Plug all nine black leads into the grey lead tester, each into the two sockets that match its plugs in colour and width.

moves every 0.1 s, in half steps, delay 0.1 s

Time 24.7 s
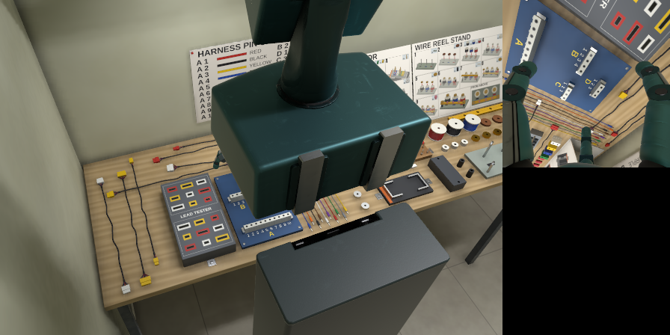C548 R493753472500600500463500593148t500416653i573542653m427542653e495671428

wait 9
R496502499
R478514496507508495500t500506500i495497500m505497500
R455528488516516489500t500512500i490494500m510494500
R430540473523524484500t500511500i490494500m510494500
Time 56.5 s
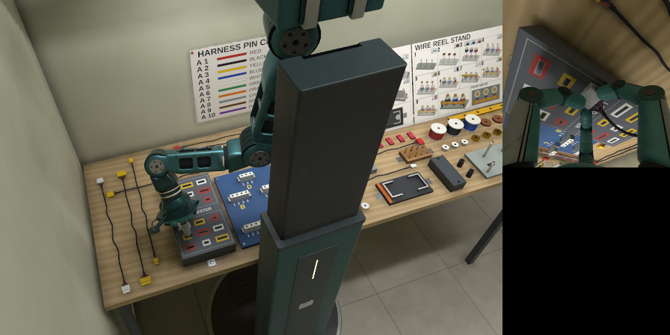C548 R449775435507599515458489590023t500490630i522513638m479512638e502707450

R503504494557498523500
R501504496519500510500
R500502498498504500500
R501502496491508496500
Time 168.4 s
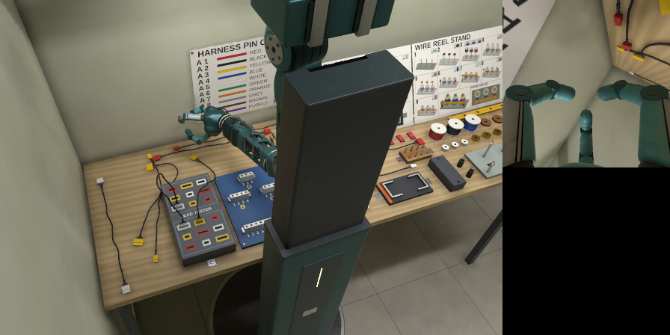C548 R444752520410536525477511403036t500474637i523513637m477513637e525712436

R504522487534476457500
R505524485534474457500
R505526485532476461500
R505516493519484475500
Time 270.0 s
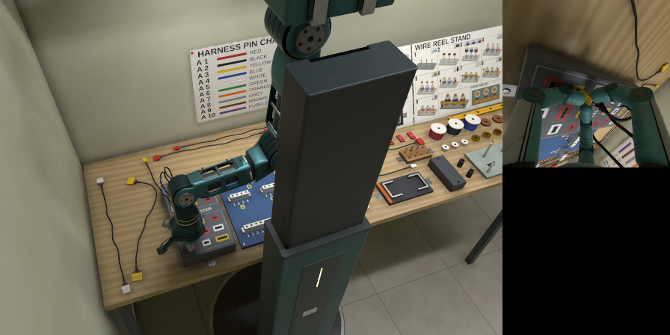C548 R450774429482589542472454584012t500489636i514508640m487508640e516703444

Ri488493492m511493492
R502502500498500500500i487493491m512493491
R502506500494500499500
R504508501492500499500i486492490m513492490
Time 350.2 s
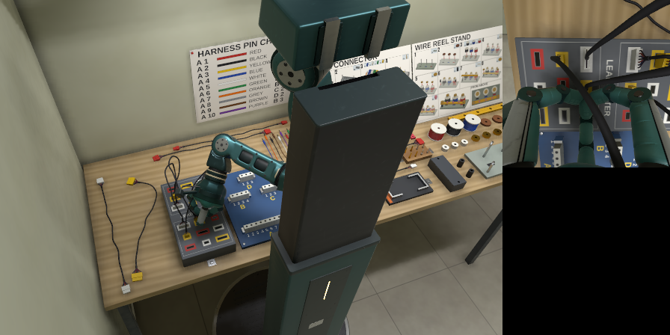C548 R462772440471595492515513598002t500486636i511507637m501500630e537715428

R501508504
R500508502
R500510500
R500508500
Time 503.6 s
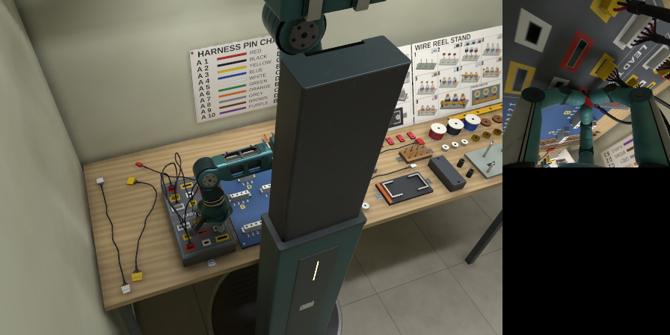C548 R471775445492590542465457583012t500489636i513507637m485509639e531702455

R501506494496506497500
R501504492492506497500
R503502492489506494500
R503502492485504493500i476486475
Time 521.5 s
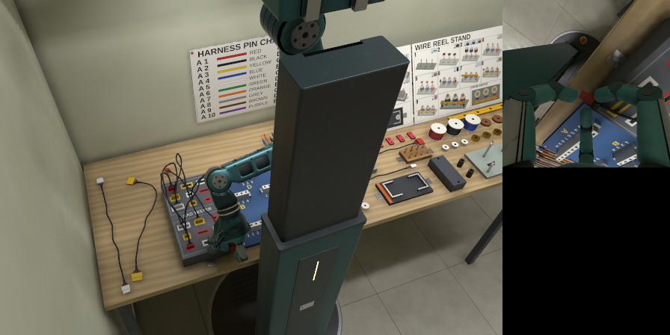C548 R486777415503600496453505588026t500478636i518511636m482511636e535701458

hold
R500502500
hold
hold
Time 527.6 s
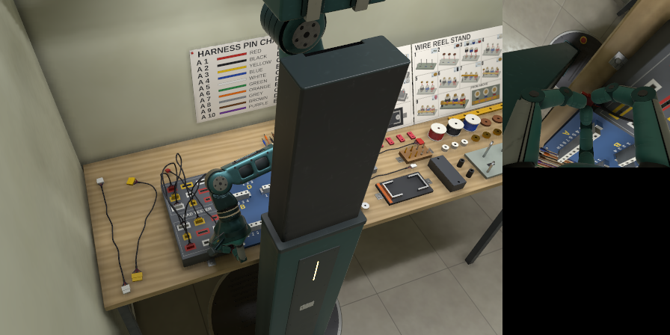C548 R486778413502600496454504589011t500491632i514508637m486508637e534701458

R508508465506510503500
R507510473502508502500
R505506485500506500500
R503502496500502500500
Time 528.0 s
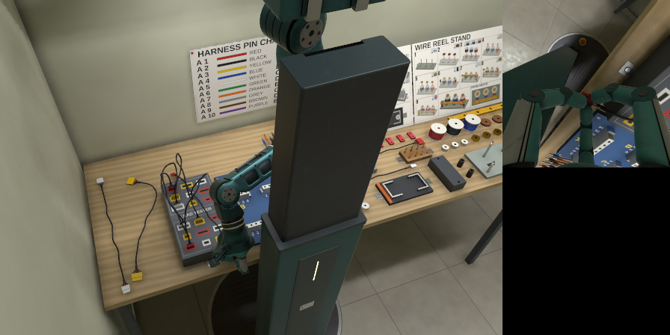C548 R488779407500600500461500592011t500491632i514508637m486508637e531702461

hold
hold
hold
hold
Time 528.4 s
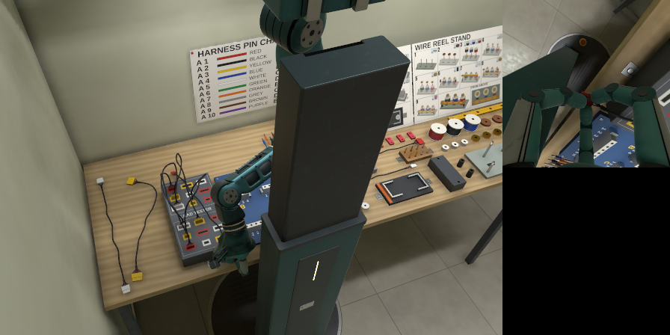C548 R489779406500600500462500592011t500491632i514508637m486508637e531702461

Rt500499500i489494492m510494492
Rt500494502i495497496m505497496
Rt500490504i502501499m498501499
Rt500489504i504502500m495503500
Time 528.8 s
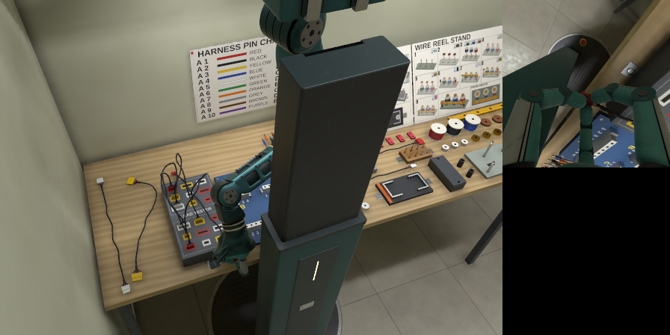C548 R489779406500600500462500592013t500489632i515508637m486508637e531702461

Ri504503500
Rt500497501
hold
hold
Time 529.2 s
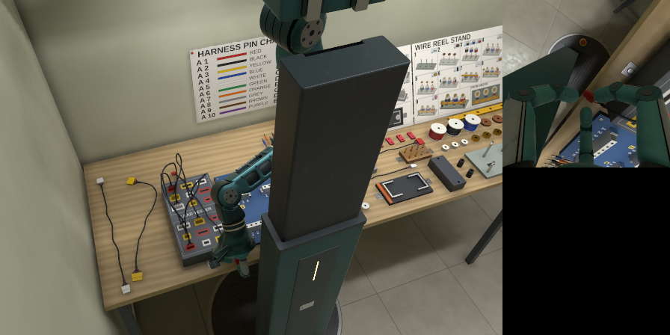C548 R489779406500600500462500592026t500479636i518511636m482511637e531702461

hold
hold
hold
hold
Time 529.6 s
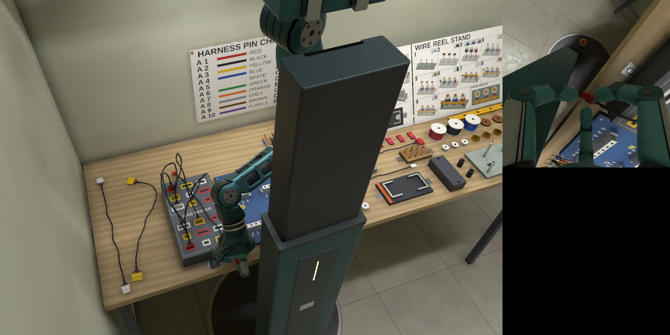C548 R489779406500600500462500592027t500479637i519511636m481511637e531702461

hold
hold
R500500502489502494500
R499498504476504489500
R499498504468506488500
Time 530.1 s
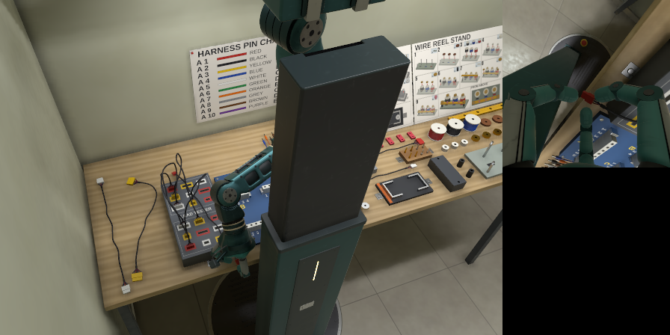C548 R488779406502600497462503592027t500479637i519511636m481511637e532702461

R499498504464506487500
R497498504464504485500
R496498501466504488500
R498498502472504489500
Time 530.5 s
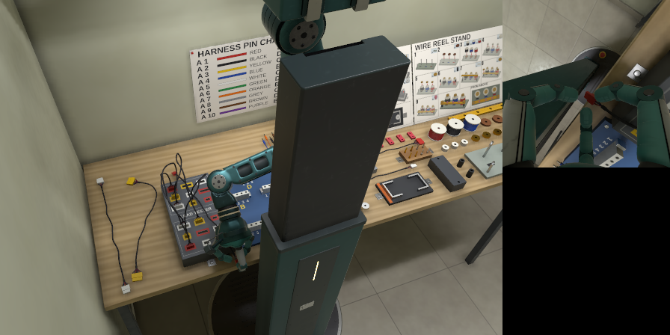C548 R489779406511595471467531589027t500479637i519511636m481511637e534702455

R498498502479504492500
hold
hold
hold
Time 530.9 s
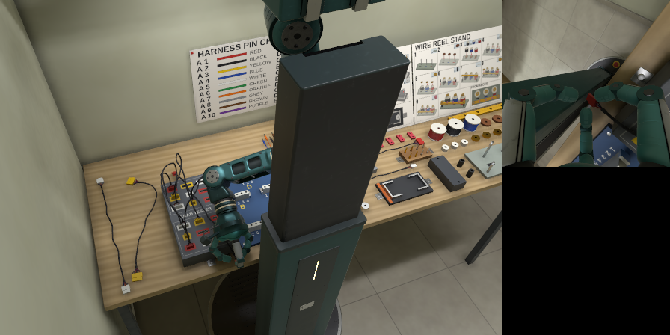C548 R488778406515588455472547584027t500479637i519511636m481511637e532702452

R505506505509484504500
R507514507519470508500
R507518507521468510500
R507518505517472507500
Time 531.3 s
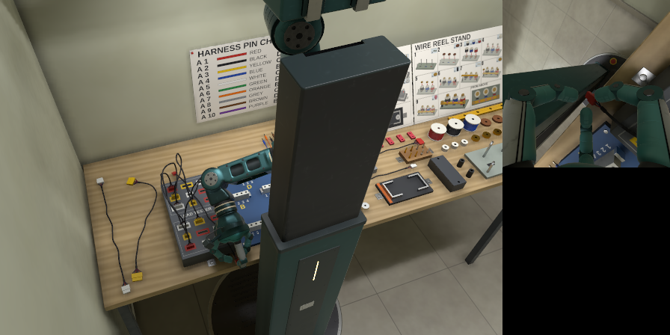C548 R489780407517592464461540583027t500479637i519511636m481511637e530702452

R506514503511482504500
R502510502
R500506502502498500500
R500502500
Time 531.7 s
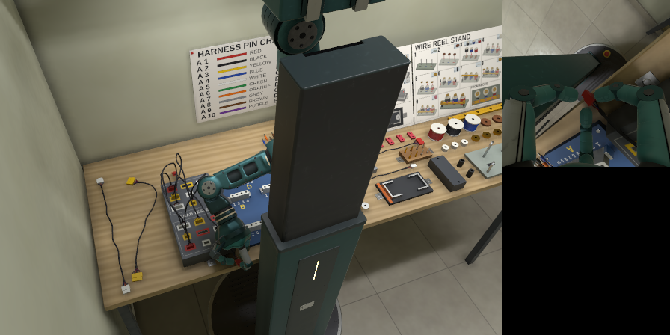C548 R490783408517595474449531580027t500479637i519511636m481511637e527703453

hold
hold
R500500500500498498500t500506500i495497500m505497500
R500500500503496496500i491495500m509495500
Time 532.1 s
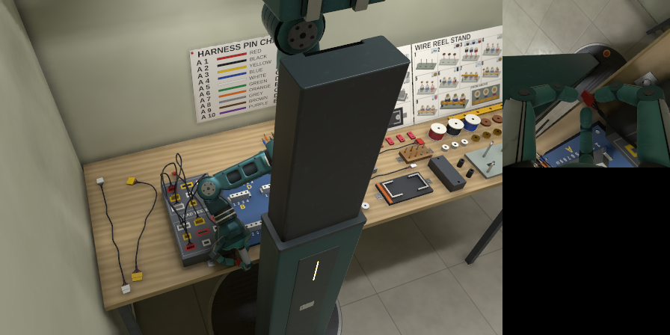C548 R490783408518595475448531580026t500479637i519511636m481511637e527703453

R500500500503498496500t500505500i491495500m505497500
Rt500504500i496497500m505497500
Rt500504500i501501499m500500499
Rt500502499i499499498m502499498
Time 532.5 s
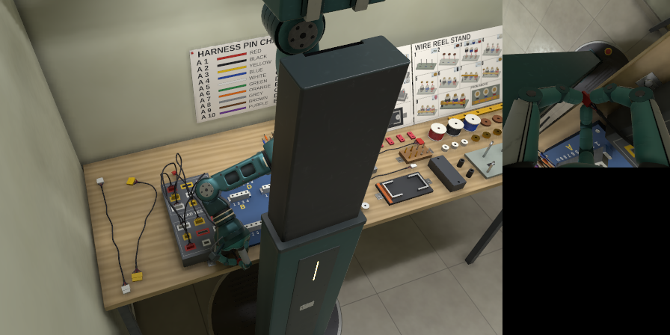C548 R490783408520595476448531579014t500486637i513508638m486508638e525703453

Rt500502498i492496495m507496495
Rt500506494i486492490m513492490
Rt500510491i480489484m519489484
Rt500509493i480488483m520488483
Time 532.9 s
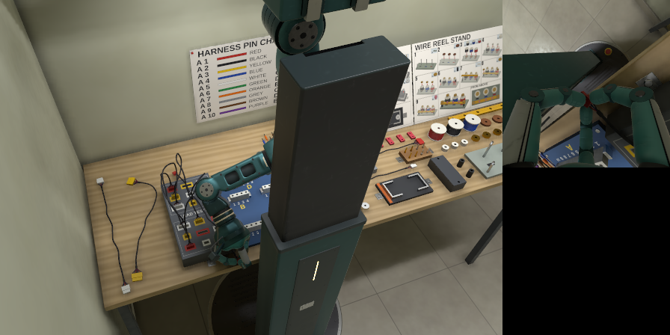C548 R490783408520595476448531580009t500491632i512507637m487508637e525703453

Rt500505498m520488482
Rt500500503m519489483
Rt500497505i481490484m519490484
Rt500496506i482490485m518490485
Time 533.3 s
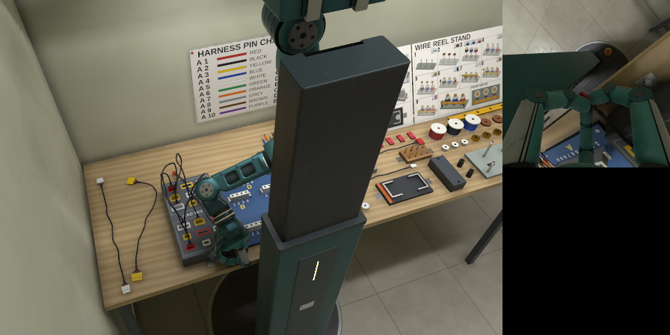C548 R490783408520595476448531580005t500497628i512507637m487507637e525703453

Ri482491485m517491485
Rt500496506i483491485m517491486
Ri483492485m517492485
Rt500497505i483492485m517492486
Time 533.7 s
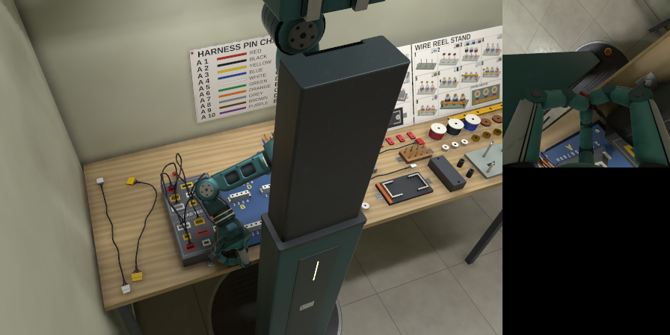C548 R490783408520595476448531580006t500494630i512507637m487507637e525703453

R500496500i482492485m518492485
R500490500i482492484m518492484
R498478502502504502500i482492484m518492484
R494464501503510505500i481492483m518492484
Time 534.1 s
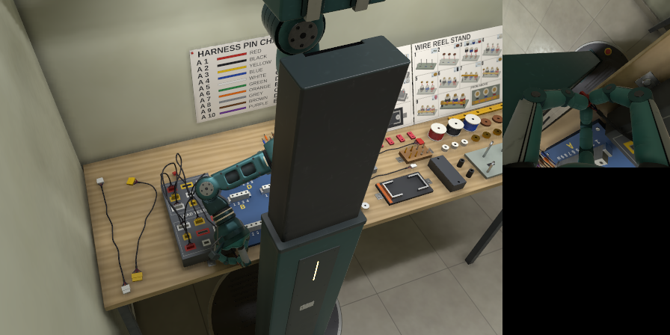C548 R490782408519595477448530580007t500493630i512507637m487507637e526703453

R494462501505514505500i481492483m519492484
R494468501505514507500i481492483m519492483
R494476501503510507500t500498505i481492483m519492484
R496484501501506504500i481492483m519492483
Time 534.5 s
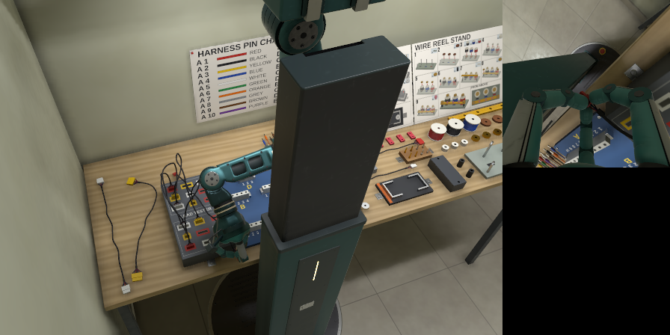C548 R488774409513597478455525585007t500493631i512507637m487507637e532702455

R498492502502504502500i480492482m519492483
R498498500t500497505i480492482m519492483
Ri480492482m519492483
Ri480492482m520492483
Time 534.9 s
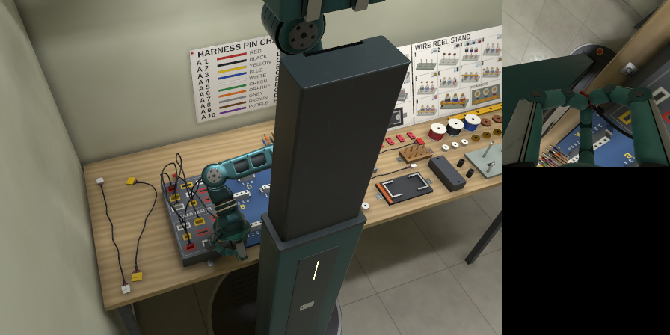C548 R488773409511597479456524587007t500493631i512507637m487507637e534702456

Rt500497506i480492482m520492483
R496496509506502503500i480492482m520492483
R489492524515504507500i480492481m520492482
R480488543524504513500i480492481m520492482
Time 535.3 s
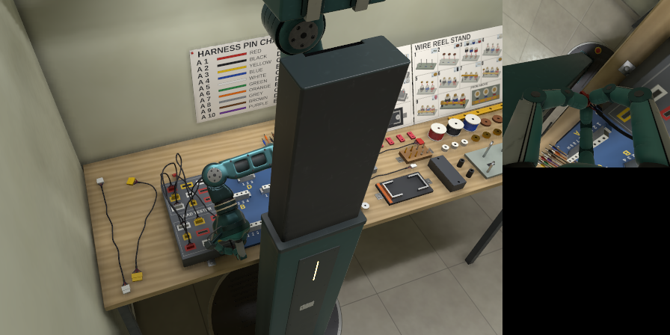C548 R487772410509598482457520588007t500493631i512507637m487507637e534702456

R471488558534504516500i480492481m520492482
R465492569537506519500i480492481m520492482
R464498577539508519500i480492481m520492482
R463502579539508519500i480492481m520492482
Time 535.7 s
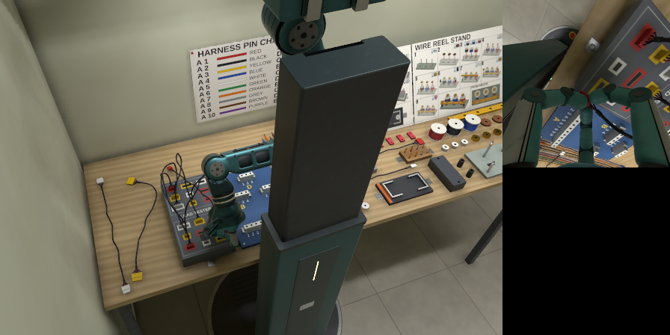C548 R480770424497600506459493591008t500492632i512507637m487507637e537701457

R464506575539506519500i480492481m520492482
R468512565537506519500i480492481m520492482
R474514552534506516500i480492481m520492482
R481512537526504513500t500498504i480492481m520492482
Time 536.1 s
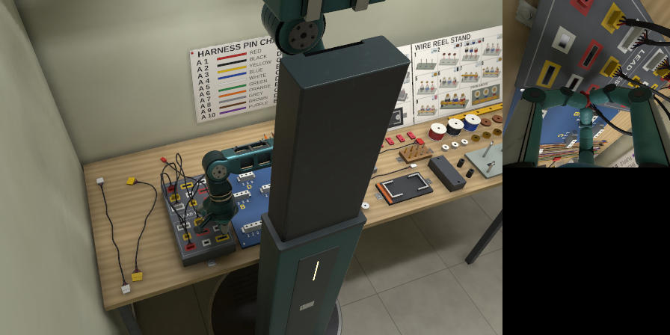C548 R473772440485593533467464587008t500492632i512507637m487507637e538701457

R487508524515502509500i480492481m520492482
R494504511508500503500i480492481m520492482
R499502504i479492481m520492482
Ri479492480m520492481
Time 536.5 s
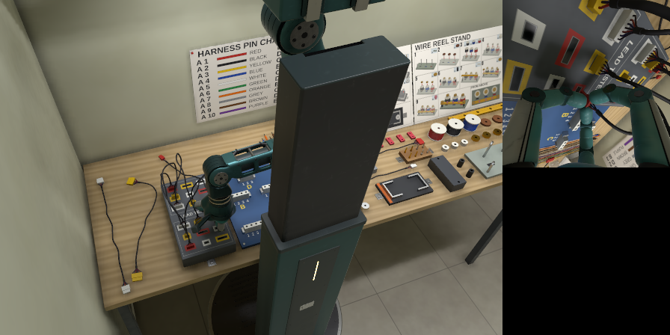C548 R470773445481588543470453583009t500491633i512507637m487507637e537701458

Ri480492480m520492481
R500500500i480492481m520492482
Ri480492481m520492482
R500506498500500502500i480492480m520492481
R500512498i480492480m520492481
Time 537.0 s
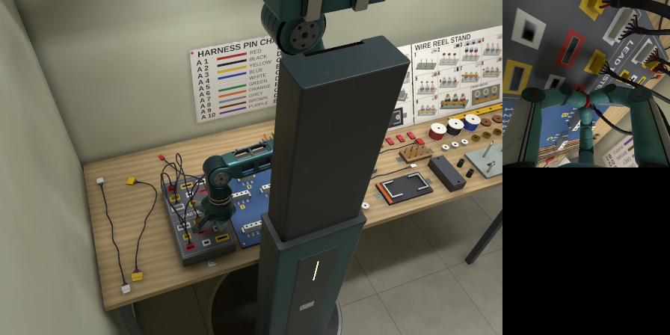C548 R470773445481588543470453583009t500490634i512507637m487507637e537701458

R502512500i480492481m520492482
R500508500i480492481m520492482
R500506500i479492480m521492481
Rt500501502i479492479m521492480
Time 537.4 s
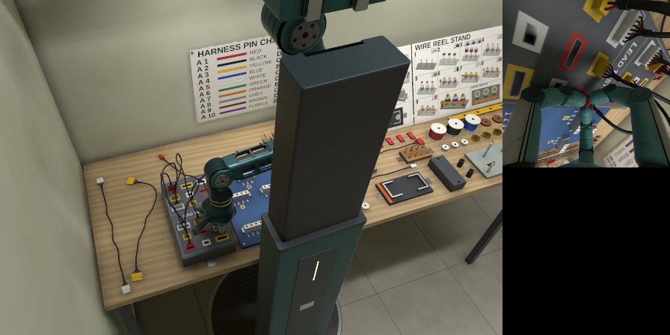C548 R470775445480588543471453583009t500490634i512507637m487507637e537701458

R500506500i479492479m521492480
Ri479492479m521492480
Ri478491479m521492480
Ri478491479m521491480
R500506500498502500500i478491479m521491480
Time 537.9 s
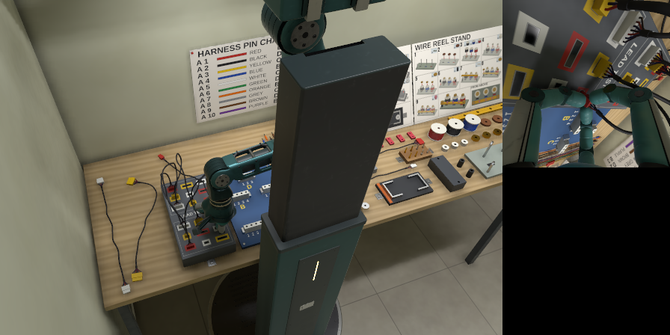C548 R470775445480588543471453583009t500490634i512507637m487508637e537701458

R502506500492502501500i478491479m521491480
R502506500488500500500i478491479m521491480
R502506498486500497500t500508495i481489485m519489485
R503504496487498496500
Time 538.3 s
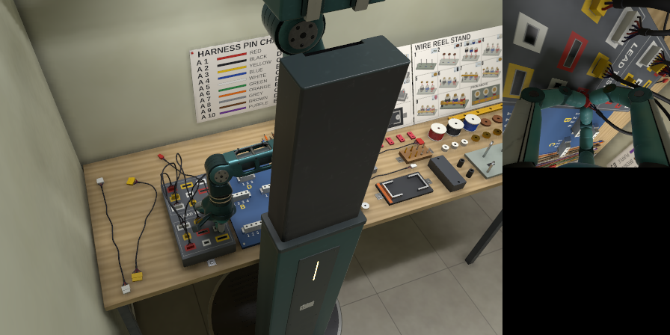C548 R470776445480591537471459586009t500490634i512507637m487508637e538701457

R503504496485498493500
R503502494485498493500
R504502491485496493500t500503499i482490486m518490486
R504502489487496494500t500501500i483490487m517490487
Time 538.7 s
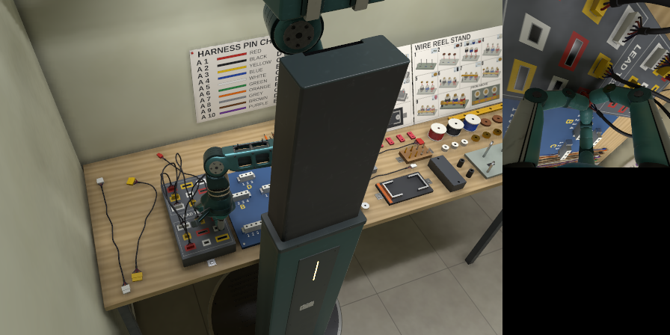C548 R470776445483595527468469590006t500495630i512507638m487508638e538701453

R506502489489496494500t500500501i484491488m516491488
R506502489491498496500i485492489m515491489
Rt500499502i486492490m514492490
R504504491496500497500i487493491m513492491
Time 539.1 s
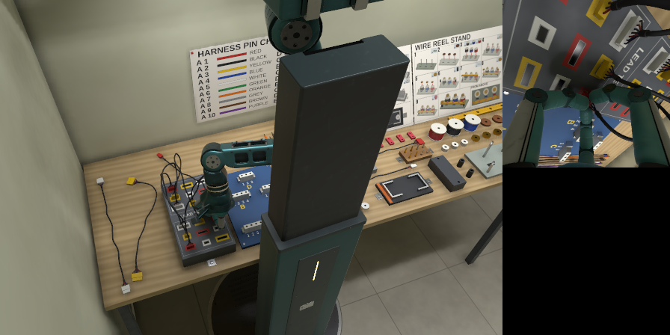C548 R471775444485597520466476591007t500495631i512507638m486508638e538701451

Rt500498502i488493492m513493492
Rm512493492
Ri489494493m511493493
Rt500496504i497498498m505497498
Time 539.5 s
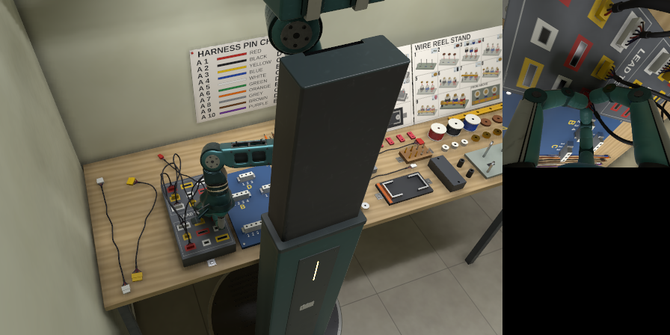C548 R471775443486597519466477591008t500493633i512507638m486508639e537701451

Ri496498498m506497497
Ri496497497m507496496
Ri494497497m508496496
Ri494496496m509495495
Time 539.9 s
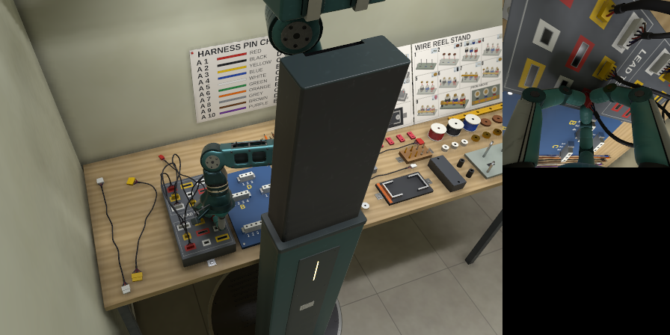C548 R471775443486597519466477591011t500490636i513507638m486508639e537701451

Ri493496496
Ri492496495m510494494
Ri492495495m511494493
Ri491495494m512493493
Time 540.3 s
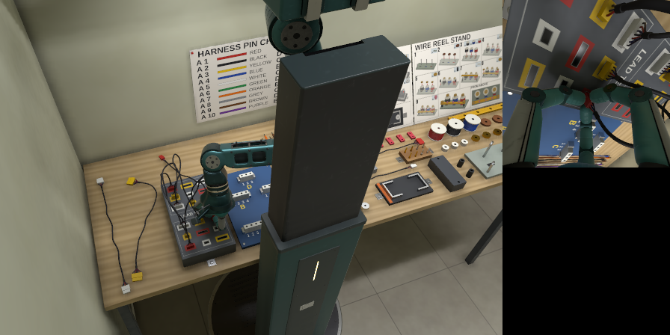C548 R471775443486597519466477591011t500489637i513507638m486508639e537701451

R503502494500498500500m512493492
Ri490494493m513493491
R501504494i489494493m514492491
Ri489493492m514492490
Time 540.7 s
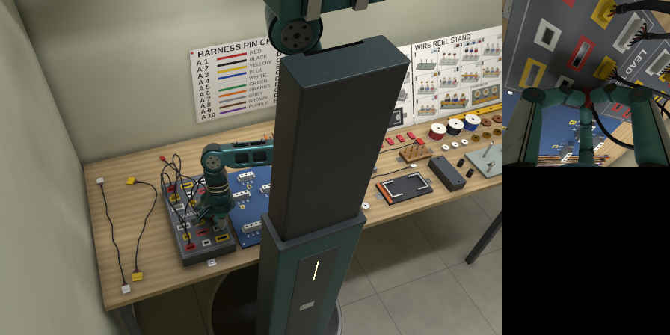C548 R471775443486597519465477591011t500489637i513507638m486508639e538701452

Ri488493492m515491490
R500500498500500500500i488493491m515491489
Ri487492491m516491488
Ri486492490m516491487
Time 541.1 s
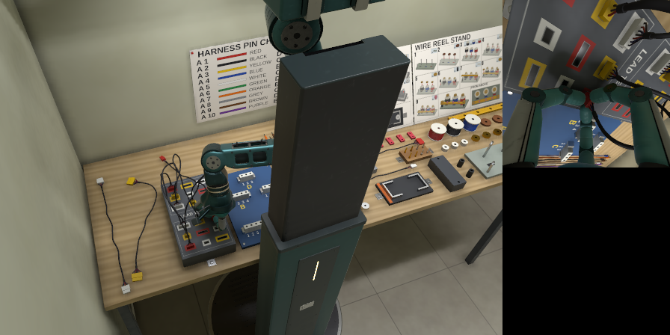C548 R471775443486597520465477591011t500489637i513508638m487508639e537701452

Rm517490487
Ri485491489m517490486
Rm518490486
R499502494498498498500i484491488m518489485
R499504492m519489484
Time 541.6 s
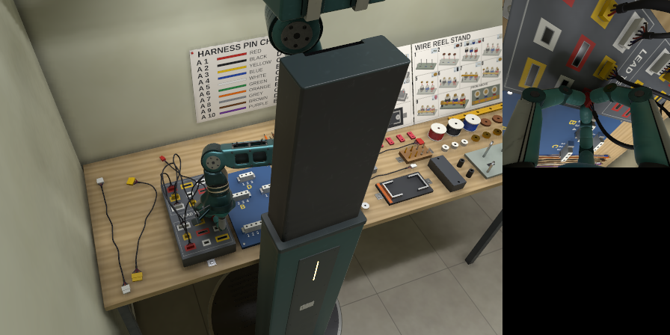C548 R471775443486597520465477591011t500489637i513508638m487508639e538701452

R501506492i483490487m519489483
R501508492m520488483
R499508494i482490486m520488482
R499508494i481489485m521488482
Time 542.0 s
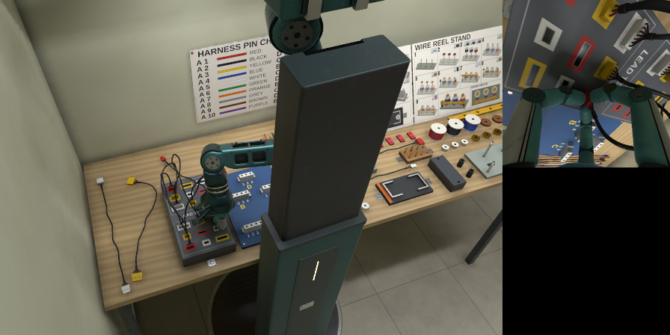C548 R471776443486597519465477591011t500489637i513508638m487508638e537701452

hold
Ri481489484m522487481
Ri480488484
Ri480488483m523487480
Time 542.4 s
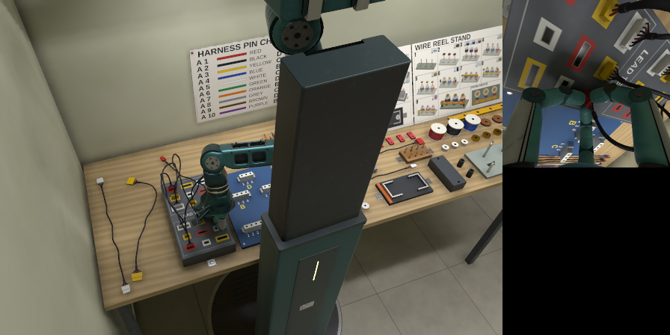C548 R471776443486597519465477591011t500489637i513507638m487508638e537701452

Ri479488483m523487479
Ri479488482
Ri478487482m524486478
R499506494i478487481
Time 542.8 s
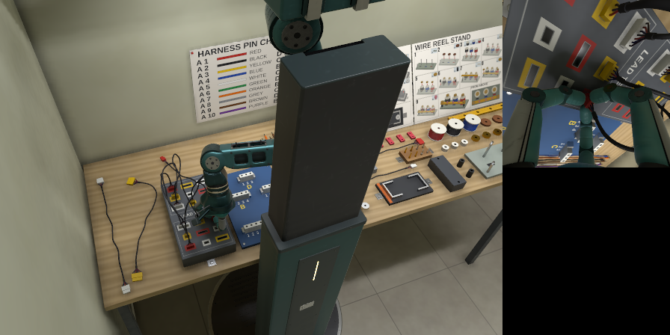C548 R471776443486597519465477591011t500489637i513507638m487508638e537701452

R499508496i477487481m525486477
R499510496i477487480
R499510496i477487480m525485476
R501510494i477487479
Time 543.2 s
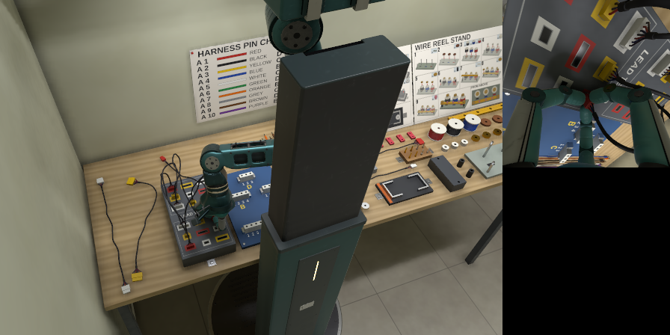C548 R471777443486597519465477591010t500489637i512507638m487507638e537701451

R501512494i476486479
R501514494
R501514492i476486478
R501516492
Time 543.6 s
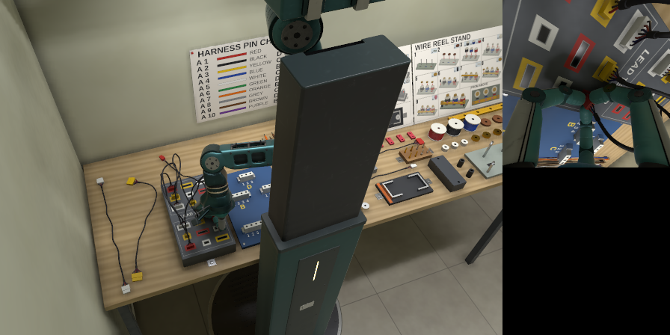C548 R471777444486597520465477591010t500489637i512507637m487507637e537701451

R501516492
hold
hold
hold
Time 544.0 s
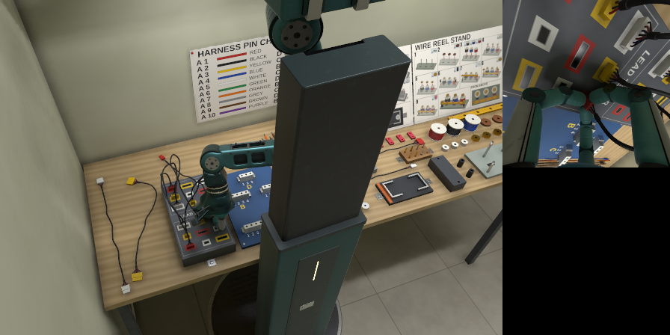C548 R471777444486597519465477591009t500490636i512507637m488507636e536701451

Rt500498501m524486479
hold
R501514492498500498500
R504512491496500497500t500498502i476486479
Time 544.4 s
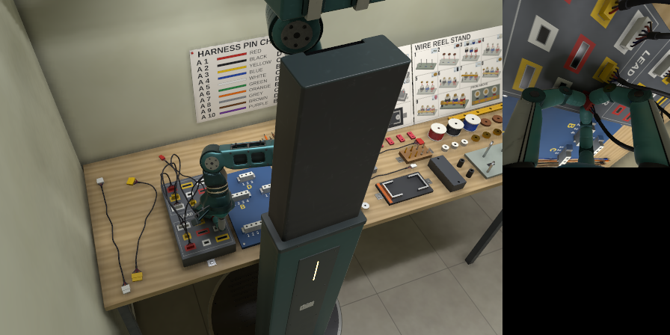C548 R471777444486597519465477591009t500490635i512507637m488507636e536701451

R504512489494500497500m524486480
R504512487494500497500t500498502
R504512487494500497500
R505512485i476486480m524486481
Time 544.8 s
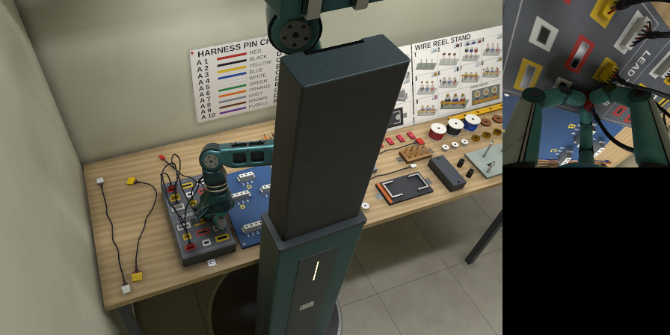C548 R471777444487598516465480592009t500490636i512507637m488507636e536701450

R505512485497498495500t500498502
hold
R505514485498500498500t500498502m524486481
hold
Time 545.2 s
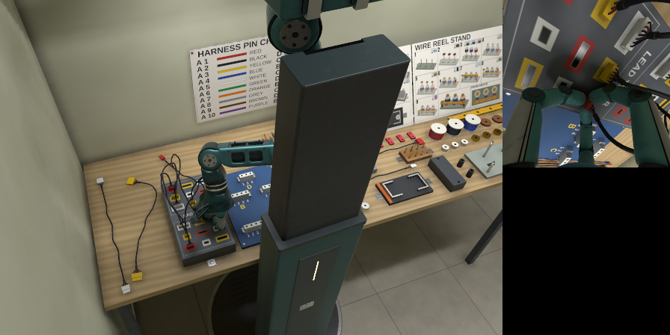C548 R471777443488598515464482592009t500489636i512507637m488507636e535702450

Rm524486482
hold
Rt500495502i477487480m522487483
R504510489t500489502i482490482m517490485
R501508492496500499500t500483502i487492483m513492486
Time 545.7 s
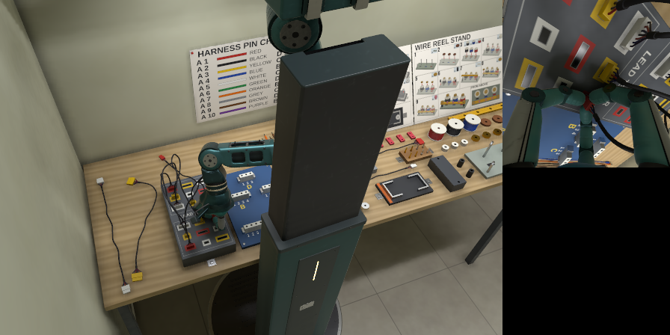C548 R471777443488598515464482592010t500488636i512507637m488507636e535701450

R501506494494500499500t500483502i488493484m512493487
R501504494492498497500t500486503i489494485m510494488
R501504496491498496500t500489503i490494487m509495489
R501502494491500496500t500490505i491495489m508495491
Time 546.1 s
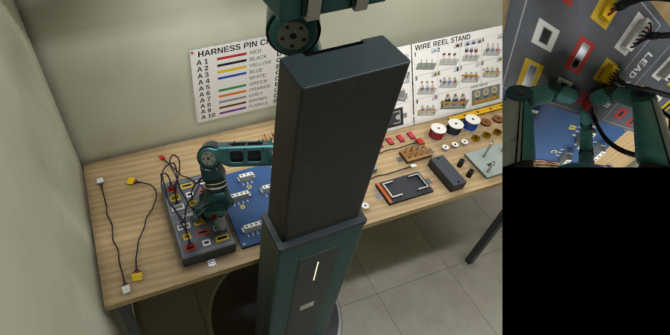C548 R471778443489599510464486592018t500478634i513507633m487507633e535702449

R501500494494500497500i492496491m507496493
R503502494i494496493m507496495
Rt500496504i495497494m506497496
Rt500498504i496498497m504498498
